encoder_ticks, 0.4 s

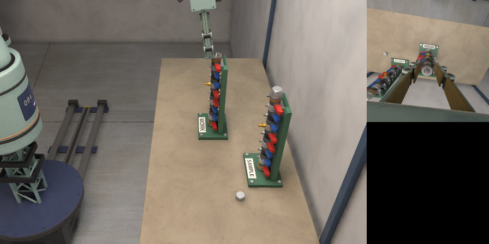R joints 0 34 100 0 37 0, 851 -1 371, 15 0 -99, 0 100 0, 48. Torso joints 159. Base. Camera 777 -1170 977, -1 78 -63, 100 1 -1
2049,2436,3186,2049,2474,2045,48,159,0,0,2048

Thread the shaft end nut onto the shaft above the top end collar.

2083,2410,3242,2061,2451,1983,48,159,0,0,2048
